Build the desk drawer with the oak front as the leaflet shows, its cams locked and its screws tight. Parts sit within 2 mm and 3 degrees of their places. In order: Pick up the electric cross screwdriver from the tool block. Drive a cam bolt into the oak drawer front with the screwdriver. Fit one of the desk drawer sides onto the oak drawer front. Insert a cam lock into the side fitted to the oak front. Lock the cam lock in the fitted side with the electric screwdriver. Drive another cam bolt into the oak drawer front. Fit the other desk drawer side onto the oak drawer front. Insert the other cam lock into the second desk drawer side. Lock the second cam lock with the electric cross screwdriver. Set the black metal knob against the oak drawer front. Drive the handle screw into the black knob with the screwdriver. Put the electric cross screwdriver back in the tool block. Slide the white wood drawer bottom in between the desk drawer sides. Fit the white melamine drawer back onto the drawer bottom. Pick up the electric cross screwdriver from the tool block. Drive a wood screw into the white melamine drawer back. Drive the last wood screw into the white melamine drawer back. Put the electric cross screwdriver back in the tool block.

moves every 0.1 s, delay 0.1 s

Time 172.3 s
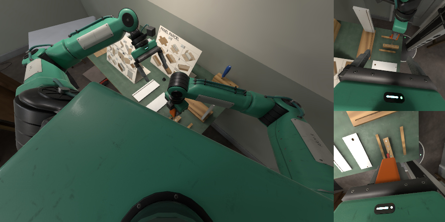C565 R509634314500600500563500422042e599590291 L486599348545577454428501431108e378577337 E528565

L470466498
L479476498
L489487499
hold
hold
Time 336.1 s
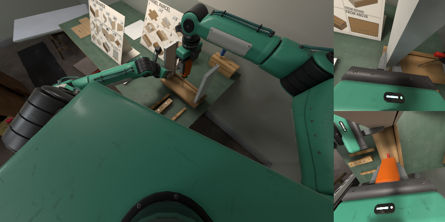C565 R522605360500600500577500564042e595555302 L503631382555564553570498429015e385606325 E528565

hold
hold
hold
hold
hold
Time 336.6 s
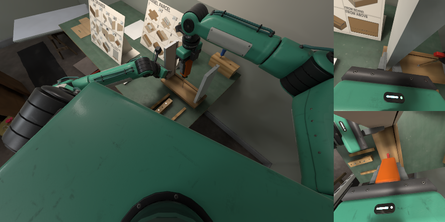C565 R522605360500600500577500564042e595555302 L503631382555564553570498429015e385606325 E528565

hold
hold
hold
hold
hold
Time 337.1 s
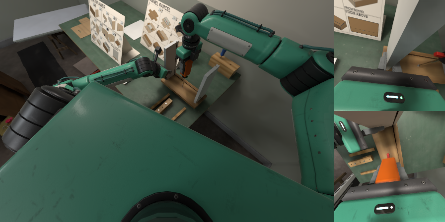C565 R522605360500600500577500564042e595555302 L503631382555565553570498429015e385606325 E528565

hold
hold
hold
hold
hold
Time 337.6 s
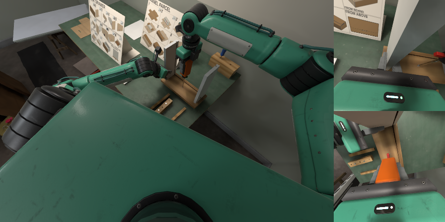C565 R522605360500600500577500564042e595555302 L503631382555564553570498429015e385606325 E528565

hold
hold
hold
hold
hold
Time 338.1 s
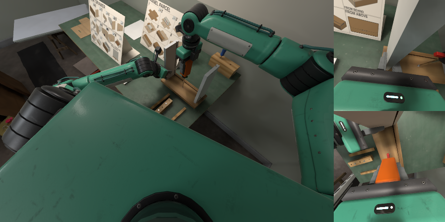C565 R522605360500600500577500564042e595555302 L503631382556564553570498429015e385606325 E528565

hold
hold
hold
hold
hold
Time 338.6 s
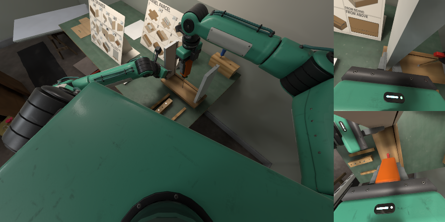C565 R522605360500600500577500564042e595555302 L503631382555564553570498429015e385606325 E528565

hold
hold
hold
R501503498
R501502498
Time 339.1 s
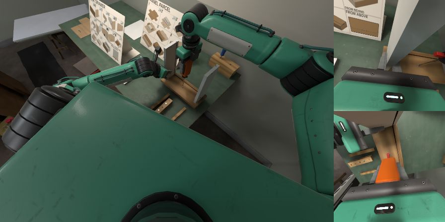C565 R522605360500600500577500564042e595555302 L503631382555564553570498429015e385606325 E528565

R501500498
R501499498
R501498498
hold
hold
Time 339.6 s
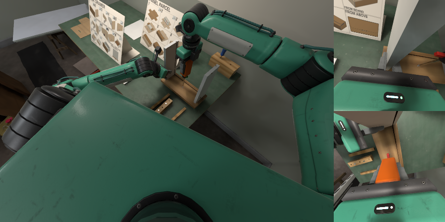C565 R522605359500600500577500564042e595555301 L503631382556565552570497429015e385606324 E528565

R500497499 L500496498
R500496499 L500495498
R500495498 L501494498
R500495498 L501494497
hold
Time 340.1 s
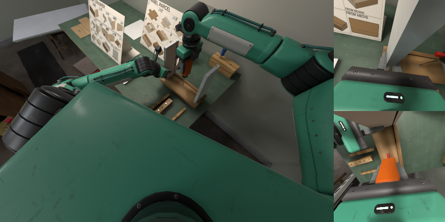C565 R522605359500600500577500564042e595554301 L503630382555565553570499429015e385606324 E528565

R500497498
hold
hold
hold
R500498499 L501497498
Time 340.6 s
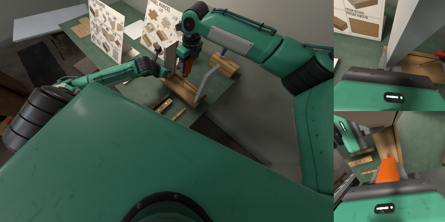C565 R522604359500600500577500564042e595554301 L503630382555565553570498429015e385606325 E528565

L501497499
R500498499
L501496498
hold
hold
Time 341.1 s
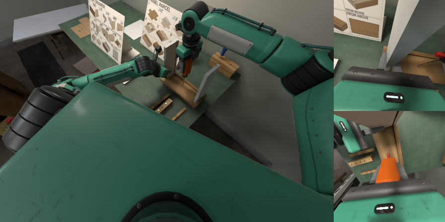C565 R522604360500600500577500564042e595554301 L503630382555565553570498429015e385606325 E528565

hold
hold
hold
R500499498
R500500498
R500501498
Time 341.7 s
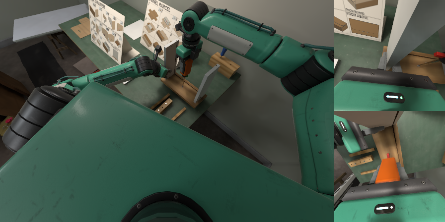C565 R522604360500600500577500564042e595554301 L503630382555565553570498429015e385606325 E528565

R501501498
R501501498
hold
R500498498 L500497498
hold
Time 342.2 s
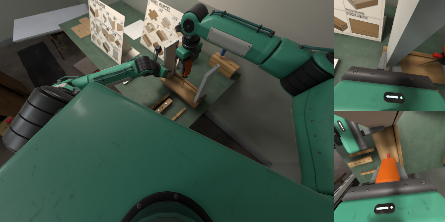C565 R522606360500600500577500564042e595555301 L503630382555565553570498429015e385606325 E528565

hold
hold
hold
hold
hold
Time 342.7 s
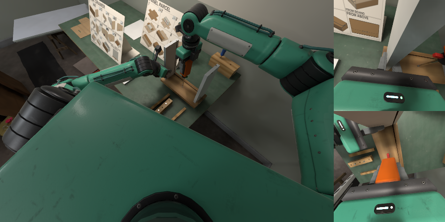C565 R522606360500600500577500564042e595555301 L503630382555565553570498429015e385606325 E528565

hold
hold
R501499499
R501501499
R500503498
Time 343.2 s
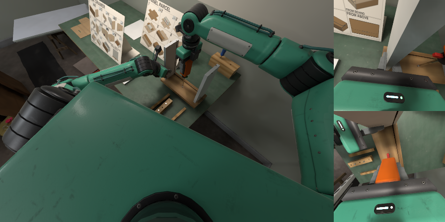C565 R522606360500600500577500564042e595555301 L503630382555565553570498429015e385606325 E528565

R500504498
hold
hold
R501503498
hold
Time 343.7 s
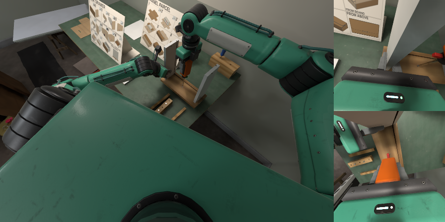C565 R522606360500600500577500564042e595555302 L503630382555565553570498429015e385606325 E528565

hold
hold
hold
hold
hold
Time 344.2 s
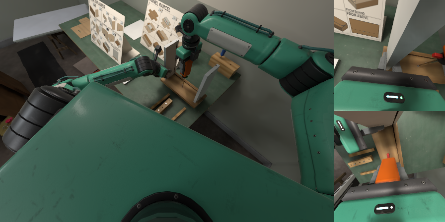C565 R522606360500600500577500564042e595555302 L503630382555565553570498429015e385606325 E528565

R500503498
hold
hold
R501503499
hold
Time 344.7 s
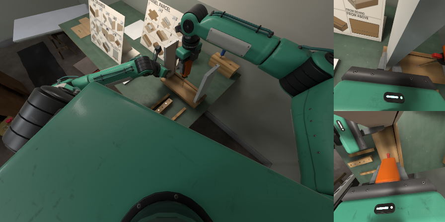C565 R522606360500600500577500564042e595555302 L503630382555565553570498429015e385606325 E528565

hold
hold
R500502498
R500501498
hold
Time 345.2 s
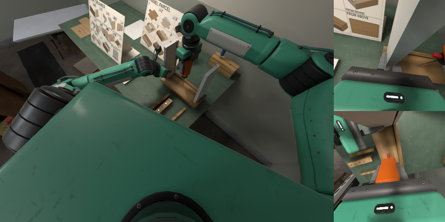C565 R522606360500600500577500564042e595555302 L503630382555565553570498429015e385606325 E528565

hold
hold
hold
hold
hold
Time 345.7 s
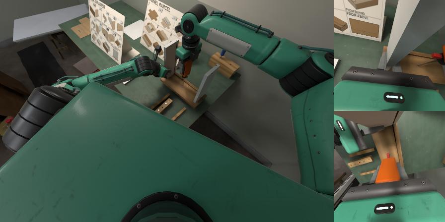C565 R522606360500600500577500564042e595555302 L503630382555565553570498429015e385606325 E528565

hold
hold
hold
hold
hold
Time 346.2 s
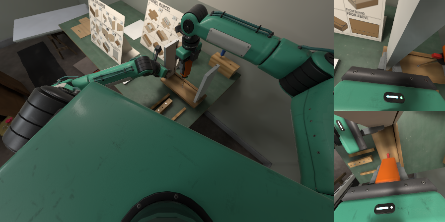C565 R522606360500600500577500564042e595555302 L503630382555565553570498429015e385606325 E528565

hold
hold
hold
hold
hold
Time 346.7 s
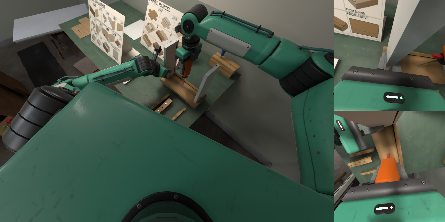C565 R522606360500600500577500564042e595555302 L503630382555565553570498429015e385606325 E528565

hold
hold
hold
hold
hold
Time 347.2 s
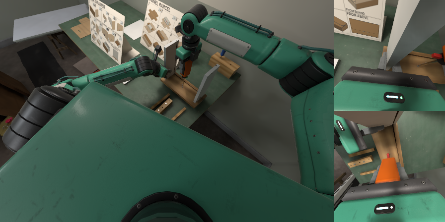C565 R522606360500600500577500564042e595555302 L503630382555565553570498429015e385606325 E528565

hold
hold
hold
hold
hold
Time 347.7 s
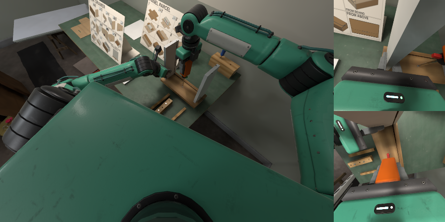C565 R522606360500600500577500564042e595555302 L503630382555565553570498429015e385606325 E528565

hold
hold
hold
hold
hold
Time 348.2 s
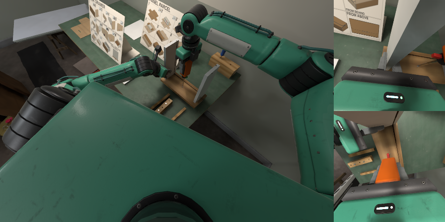C565 R522606360500600500577500564042e595555302 L503630382555565553570498429015e385606325 E528565

hold
hold
hold
hold
hold
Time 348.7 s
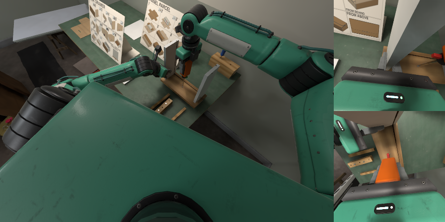C565 R522606360500600500577500564042e595555302 L503630382555565553570498429015e385606325 E528565

hold
hold
hold
hold
hold
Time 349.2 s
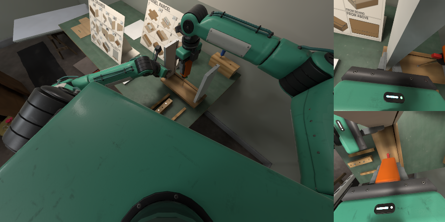C565 R522606360500600500577500564042e595555302 L503630382555565553570498429015e385606325 E528565

hold
hold
hold
hold
hold
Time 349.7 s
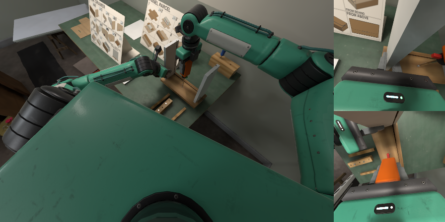C565 R522606360500600500577500564042e595555302 L503630382555565553570498429015e385606325 E528565

hold
L501499498
hold
L500499497
L500498497
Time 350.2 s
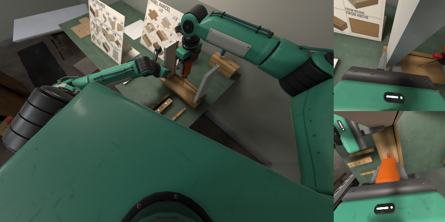C565 R522606360500600500577500564042e595555302 L503631382555565553570498429015e385606325 E528565

hold
hold
hold
hold
hold
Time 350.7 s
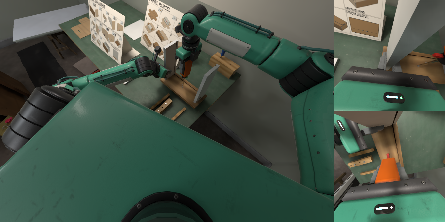C565 R522606360500600500577500564042e595555302 L503631382555564553570498429015e385606324 E528565

R501501499
R501503499
R501504498
hold
hold
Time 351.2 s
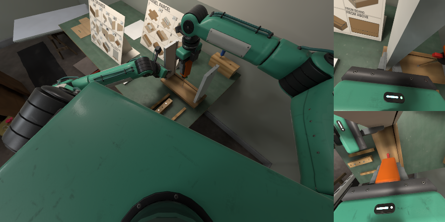C565 R522606360500600500577500564042e595556302 L503631382555564553570498429015e385606325 E528565

hold
R500505499
hold
hold
R501504498
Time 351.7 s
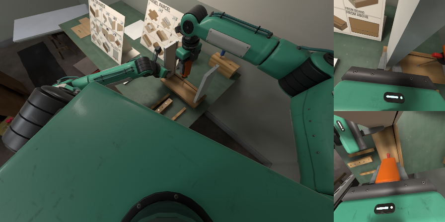C565 R522607360500600500577500564042e595556302 L503631382555564553570498429015e385606325 E528565

hold
hold
hold
hold
hold
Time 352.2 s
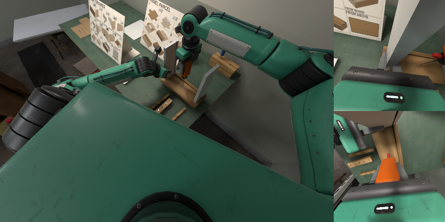C565 R522607360500600500577500564042e595556302 L503631382555565553570498429015e385606325 E528565

R501506499
R501509499
R501510499
R501511498
R501512499 L501498499
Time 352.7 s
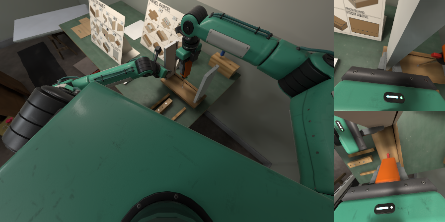C565 R522607360500600500577500564042e595556302 L503631383555564553570498429015e385606325 E528565

R501513499
hold
hold
hold
hold
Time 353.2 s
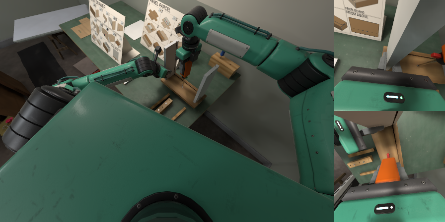C565 R522607361500600500577500564042e595556303 L503631383556564553570498429015e385606325 E528565

R501513498
hold
hold
hold
hold
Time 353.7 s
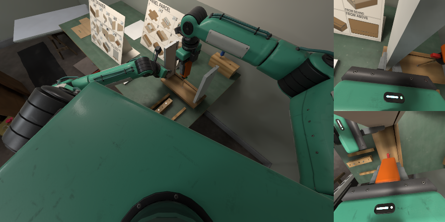C565 R522607360500600500575500566042e595556302 L503631383556564553569499428015e385606325 E528565

hold
hold
hold
R501513499
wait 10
R501509499
R501503499
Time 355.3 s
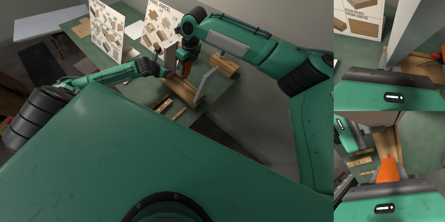C565 R522607361500600500575500566042e594556303 L503631383556564553569498428015e385606325 E528565

R501491498
R501477498
R501464497
R500461497
R500475498
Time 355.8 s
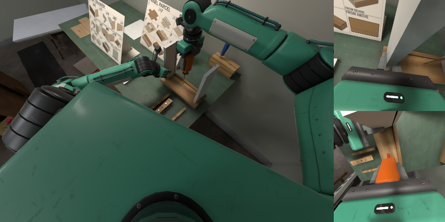C565 R522597360500600500577500564042e595552302 L503631382555565553570498429015e384606324 E528565

hold
R500499499
hold
hold
hold
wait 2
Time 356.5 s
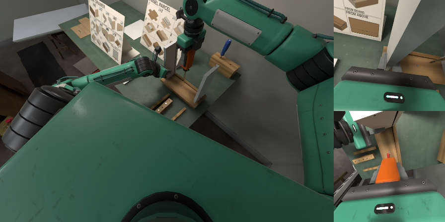C565 R522593360500600500577500564042e594549302 L503631382556564553570498429015e384606324 E528565

hold
R513498507
R528498517e507498497
R541499526e510497495
R550499531e509499496
R556498526e513499494 Le501503500
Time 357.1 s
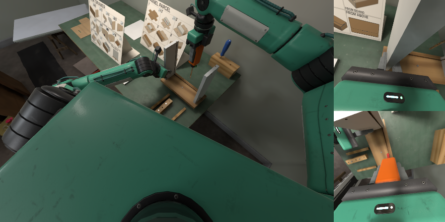C565 R535594369500600500577500564042e597549301 L503631382556565552570498429015e385606324 E528565

R559497515e520497490
R559498495e533502482
R557496478e542502475
R553498464e547505468
R549499457e546504464
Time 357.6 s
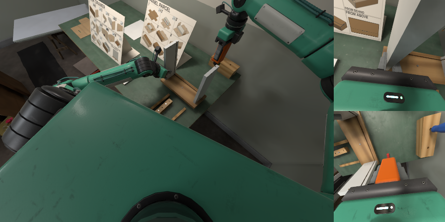C565 R565594369500600501577499564042e612549292 L503631382556564552570498429015e384606324 E528565

R544498455e544502459
R543497452e542502456
R542495450e538503455
R540493449e535502452
R538493448499500501500e532501449
